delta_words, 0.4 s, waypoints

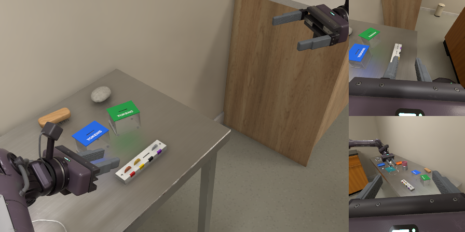R 267 423 766, -96 7 -27, -27 -1 96, 110. L -150 575 511, 56 46 69, 79 -6 -61, 36. Camera 1597, -1 67 75, 100 1 0

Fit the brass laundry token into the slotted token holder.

R right 1 tipaway 0 L right 29 down 105 away 104 tipnear 5 cw 3 tipleft 8
